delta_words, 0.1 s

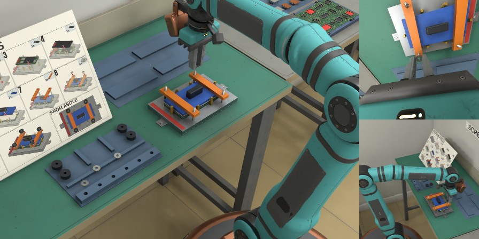R 104 899 1199, 0 100 0, -72 0 -69, 17. Camera 984, 4 68 73, 100 -6 0

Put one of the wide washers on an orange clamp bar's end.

R down 3 away 1 close 5
